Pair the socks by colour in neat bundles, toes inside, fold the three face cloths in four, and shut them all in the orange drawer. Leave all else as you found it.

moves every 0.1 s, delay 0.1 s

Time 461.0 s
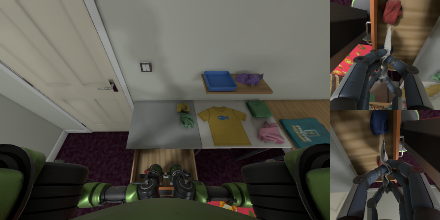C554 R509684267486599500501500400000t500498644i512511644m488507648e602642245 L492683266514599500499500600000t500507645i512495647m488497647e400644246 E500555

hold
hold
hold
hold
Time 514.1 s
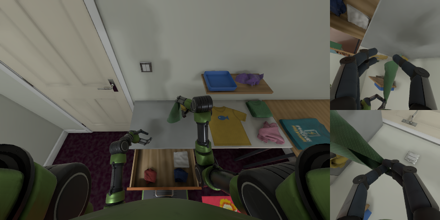C554 R522637368445547569438422503000t500498644i512503646m488505646e551653266 L469687327569567527454513588034t500526646i512475647m488475647e448648211 E500555

R480498494501494492500
R474498493501491488500
R469498492501489485500
R465499492502488483500
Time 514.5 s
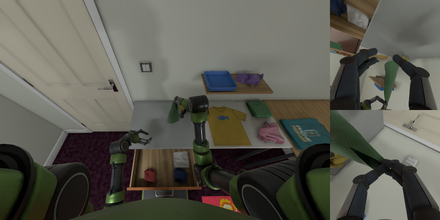C554 R516636367445550567432427499000t500498644i512503646m488505646e549653267 L469687327569567527454513588034t500526646i512475647m488475647e448648211 E500555

R463499491502487483500
R462499490502487483500
R462499490502487483500
R461499490503487483500
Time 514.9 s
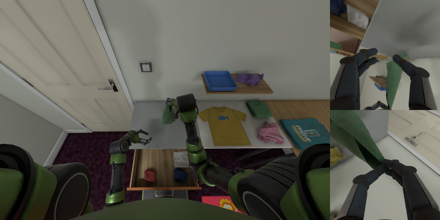C554 R505637365447560560420441487000t500498644i512503646m488505646e544652271 L469687327569567527454513588034t500526646i512475647m488475647e448648211 E500555

R462501489503486483500
R464503489504486483500
R473507490503487485500
R483510491503490488500
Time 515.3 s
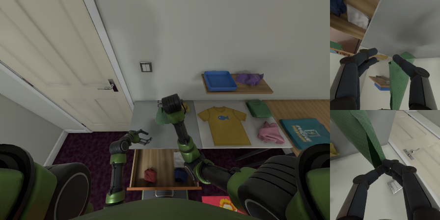C554 R491637361451569553413460471000t500499644i512502646m488505646e537650273 L469687327569567527454513588034t500526646i512475647m488475647e448648211 E500555

R499515493501493492500
R512520494500496495500
R524525495499498497500
R530527496499499498500
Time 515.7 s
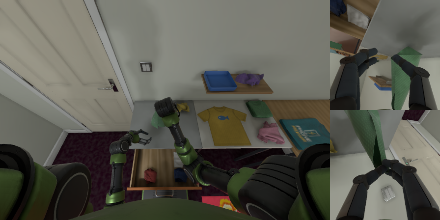C554 R490642359453573551412468464000t500499644i512502646m488505646e538651270 L469687327569567527454513588034t500526646i512475647m488475647e448648211 E500555

R533529497
R533530497499500498500
R533530497499499498500
R533531497
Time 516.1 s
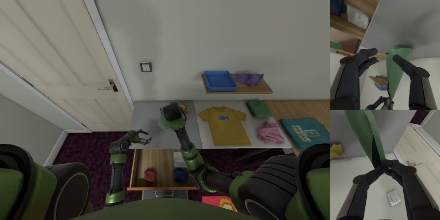C554 R499651359454574549412470464000t500499644i512502646m488505646e545653263 L469687327569567527454513588034t500526646i512475647m488475647e448648211 E500555

R533531498499498499500
R533531497499498499500
R533531497499498499500
R533531497499498499500
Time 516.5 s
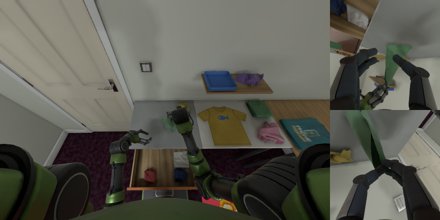C554 R511663358454576547412470462000t500499644i512502646m488505646e552655253 L469687327569567527454513588034t500526646i512475647m488475647e448648211 E500555

R532531498499498498500
R533531498499497498500
R533530498499497498500
R533529498499496498500
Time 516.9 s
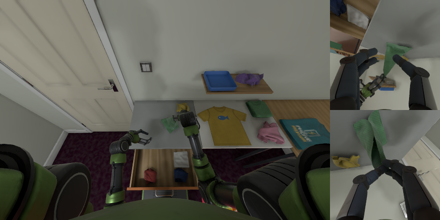C554 R522673358454577545413471460000t500499644i512502646m488505646e554655247 L469687327569567527454513588034t500526646i512475647m488475647e448648211 E500555

R533530498499496497500
R534529498499496497500
R534529498499496496500
R533529498498496496500
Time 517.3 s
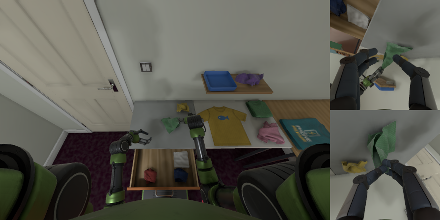C554 R531682357454578542414473457000t500499644i512502646m488505646e555655244 L469687327569567527454513588034t500526646i512475647m488475647e448648211 E500555

R531527498498496496500
R529525498499496497500
R524521498499497498500
R519517498499498498500
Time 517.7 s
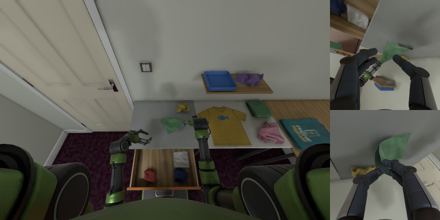C554 R543692357455581538415475453000t500499644i512502646m488505646e554655242 L469687327569567527454513588034t500526646i512475647m488475647e448648211 E500555

R512510499
hold
hold
hold
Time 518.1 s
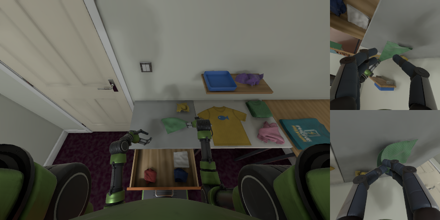C554 R546695357456582536416476452000t500499644i512502646m488505646e554655242 L469687327569567527454513588034t500526646i512475647m488475647e448648211 E500555

hold
L504501502500502502500t500496500i500504500m500504500
L508503505501503504500t500492498i500506499m500506499
L514505508501506508500t500496500i500503500m500503500
L517506511502509511500t500491497i500507498m500507498
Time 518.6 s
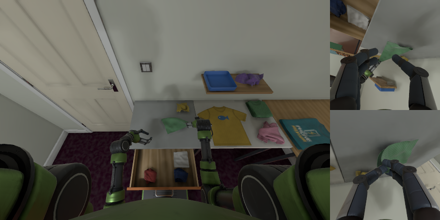C554 R547695357456582537416476452000t500499644i512502646m488505646e554655242 L470688328568569525455511589026t500521645i512479646m488479646e446649213 E500555

L521507513502511514500t500484494i500513496m500513496
L523508514502512515500t500502500i500500501m500500501
L525509515503513516500t500506502i500496501
L525509516503513516500m500493502
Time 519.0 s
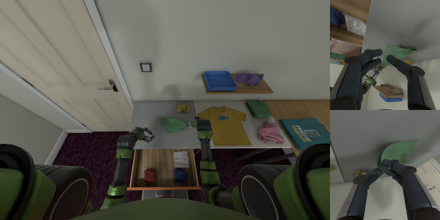C554 R547695357456582537416476452000t500499644i512502646m488505646e554655242 L476691332559578519465503594011t500514643i512485645m488485645e440651221 E500555

L526509516503513516500t500505502i500496501
L526509515503512516500
L526509515503512516500
L526509515503513516500
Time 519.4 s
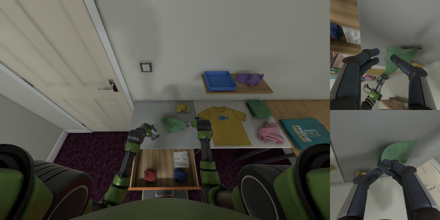C554 R547695357456582537416476452000t500499644i512502646m488505646e554655242 L483694337548586514478496597024t500521645i512480647m488480646e439653228 E500555

L526510515502513516500
L525511514502513516500
L524513514501513516500
L523515513499513516500
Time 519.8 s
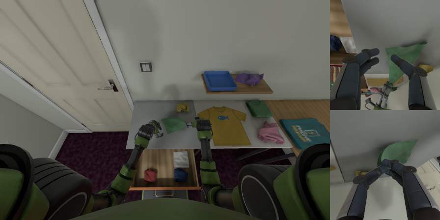C554 R547695357456582537416476452000t500499644i512502646m488505646e554655242 L492698342532594511495490599025t500522646i512479647m488480646e441655242 E500555

L523517512498514515500
L523519511497514515500
L522520511497514515500
L521521510497513515500
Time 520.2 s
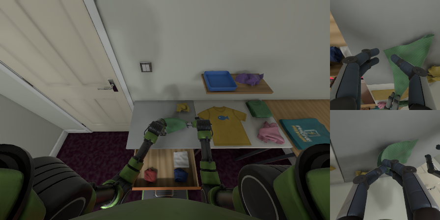C554 R547695357456582537416476452000t500499644i512502646m488505646e554655242 L499704346516599505512493599025t500522646i512479647m488480646e447655253 E500555

L517522508497512513500
L514523506498510510500
L510523504499506506500
L506521502
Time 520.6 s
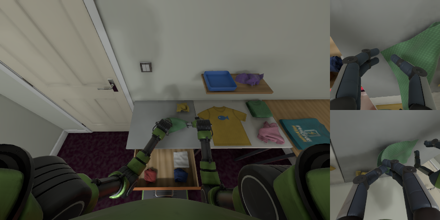C554 R546695356456582537416476452000t500499644i512502646m488505646e554655242 L504711349503600500524499597025t500522646i512479647m488480646e451654259 E500555

L502514501500501501500
L501507500
hold
hold
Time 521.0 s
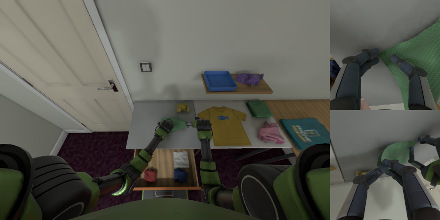C554 R546695356456582537416476452000t500499644i512502646m488505646e554655242 L506716350500600500527500596025t500522646i512479647m488480646e453654261 E500555

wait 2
L499501499
L499502499
L499504499
L500504499
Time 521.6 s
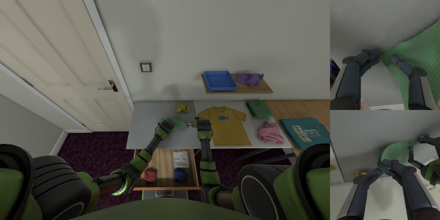C554 R546695356456582537416476452000t500499644i512502646m488505646e554655242 L506717350500600500527500596025t500521645i512479647m488480646e453654261 E500555

hold
hold
hold
L499503498i500501500
hold
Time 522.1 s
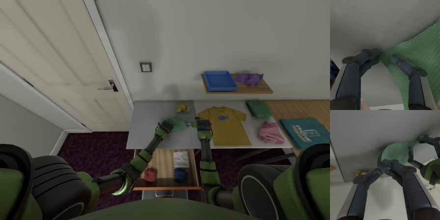C554 R547696357456582537416476452000t500499644i512502646m488505646e554655242 L506717350500600501527499596024t500521645i512479647m488480646e453654262 E500555

hold
R500499499 L499502498499500500500t500501501
L499503499497500501500
L499503499496500501500
Lt500502501
L499503498
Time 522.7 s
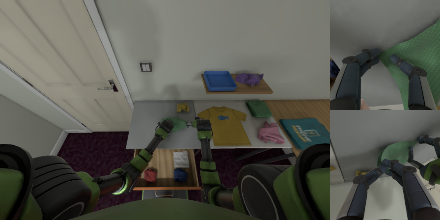C554 R547695357456582537416476452000t500499644i512502646m488505646e554655242 L506717350500600499527501596023t500520645i512480647m488480646e454653262 E500555

hold
Lt500503501
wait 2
Lt500496500i500505500m500504500
hold
Lt500496500i500505500m500504500
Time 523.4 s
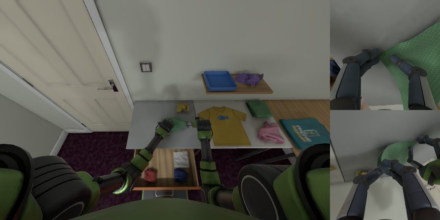C554 R547695357456582537416476452000t500499644i512502646m488505646e554655242 L506717350500600498527502596021t500520645i512482647m488481646e454653263 E500555

Lt500496500i500505500m500504500
Lt500496500i500505500m500504500
Li500505500m500504500
L498504497t500497501i500505500m500505500
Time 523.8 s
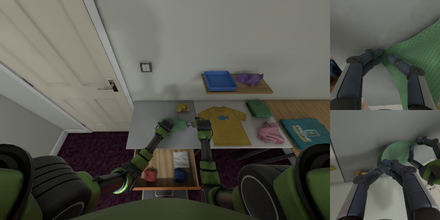C554 R547695356456582537416476452000t500499644i512502646m488505646e554655242 L506717350500600498527502596012t500515645i512487647m488485646e454653263 E500555

Lt500497501i500505500m500505500
Lt500497501i500505500m500505500
Lt500496501i500506500m500505500
Lt500496500i500506500m500505500
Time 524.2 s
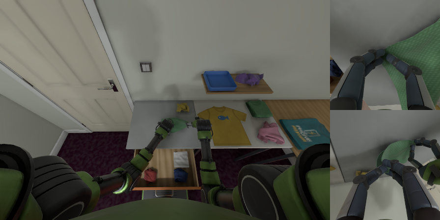C554 R547695356456582537416476452000t500499644i512502646m488505646e554655242 L506717350500600498527502596002t500511645i512493647m488491647e454653263 E500555

Lt500496500i500506499m500505500
Lt500496500i500505499m500505500
Lt500496501m500505500
Lt500499500i500502499m500502499
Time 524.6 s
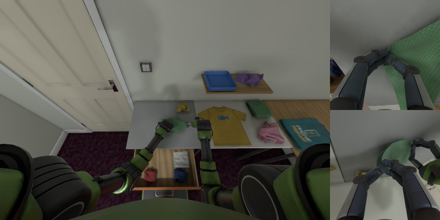C554 R547695356456582537416476452000t500499644i512502646m488505646e554655242 L506717350500600498527502596000t500507645i512497647m488494647e454653263 E500555

Lt500488494i500511495m500511495
Lt500477486i500520489m500520489
L498503497t500471480i500526485m500526485
L499503498499500501500
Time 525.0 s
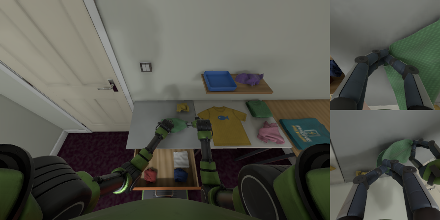C554 R547695356456582537416476452000t500499644i512502646m488505646e554655242 L506717350500600498527502596000t500505644i512500646m488495647e454653263 E500555

L499503499t500474482i500522486
L499503499t500480486i500519488m500522487
hold
Li500518489
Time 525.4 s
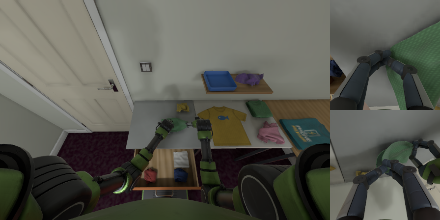C554 R547695357456582537416476452000t500499644i512502646m488505646e554655242 L506717350499600497527503596000t500499641i512505644m488499645e454653263 E500555

L499503499
hold
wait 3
L499497501
L499491503
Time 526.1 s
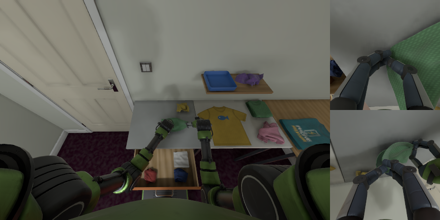C554 R547695357456582537416476452000t500499644i512502646m488505646e554655242 L506717350499600497527503596000t500499641i512505644m488500645e454653263 E500555

L498485505
L499481505
L498480505
L499480505
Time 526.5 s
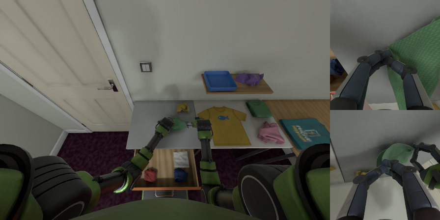C554 R547695356456582536416476452000t500499644i512502646m488505646e554655241 L506713351499600497527504596000t500499641i512505644m488500645e454653263 E500555

L499480505
L499481505
L499486503
hold
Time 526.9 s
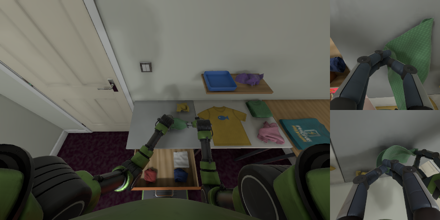C554 R547695356456582537416476452000t500499644i512502646m488505646e554655242 L505706354499600497527503596000t500499641i512505644m488500645e455653265 E500555

hold
hold
hold
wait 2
R499496502501498499500 L498494503501499499500
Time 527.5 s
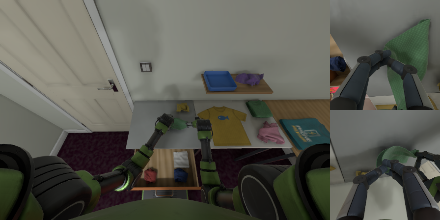C554 R547695356456582537416476452000t500499644i512502646m488505646e554655242 L505706354499600497527504596000t500499641i512505644m488500645e455653265 E500555

R498491506501497497500 L495488507502498499500
R496486510502494495500 L493480511505497498500
R495482513503491493500 L491475514507496498500
R494478516504489492500 L489470517509495497500
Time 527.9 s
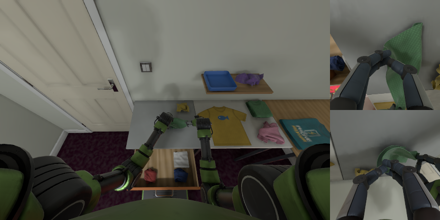C554 R546692359458583536417480447000t500499644i512502646m488505646e554655245 L504701357501600501524499597000t500499641i512505644m488500645e455653266 E500555

R493476517504487491500 L488467518509494496500
R491474519504487490500 L487466519509493496500
R490474519504487490500 L485465520509493496500
R488473520505487490500 L483466521508492496500
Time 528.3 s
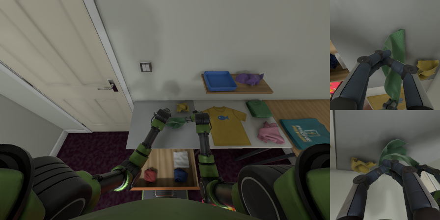C554 R544685364461586534423490437000t500499644i512502646m488505646e554655249 L500691363504599510518490598000t500499641i512505644m488500645e454653265 E500555

R486474520506487490500 L482466522507491495500
R485473520507487490500 L481467522507491495500
R484473520507487490500 L479467522507491495500
R483473520506487490500 L479467522507491495500
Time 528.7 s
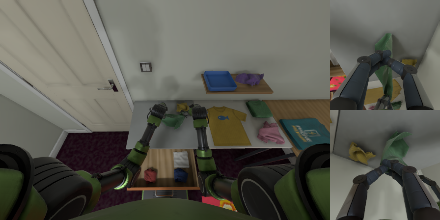C554 R540677371466588534433502426000t500499644i512502646m488505646e553655256 L495681370508598518508481598000t500499641i512505644m488500645e453652267 E500555

R482473521506487490500 L478468521506491494500
R482473520506487490500 L478469521506491494500
R481473520507487490500 L477470521506491494500
R480473520507487490500 L475470520506491494500
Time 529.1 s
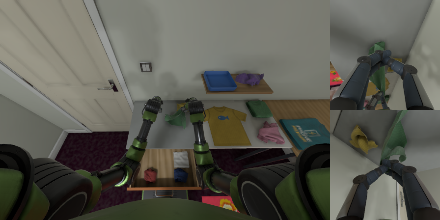C554 R534667379472589535447516417000t500499644i512502646m488505646e551653265 L487669379513595527495474596000t500499641i512505644m488501645e453652271 E500555

R479474519506487490500 L474470520506491494500
R478474519506487490500 L473471519505492495500t500492497i500503497m500507496
R478474519506487490500 L473472519505492495500
R479475518506488490500 L474474518505492495500t500494498i500502498m500506497
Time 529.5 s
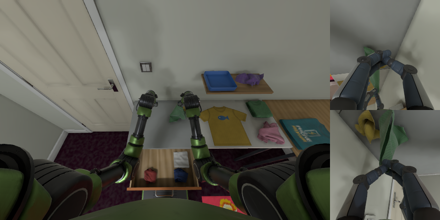C554 R527659386477590537462527411000t500499644i512502646m488505646e549651273 L479660385516593534484469594000t500499642i512503644m488499645e452651275 E500555

R481477517506488491500 L476476516505493495500t500496498i500501499m500505498
R484481513504491493500 L479480513504494496500t500501500i500499500m500502499
R487485510503493495500 L484484510503496497500t500504501i500496501m500500499
R492489506502496497500 L490489506t500507502i500494502m500498500
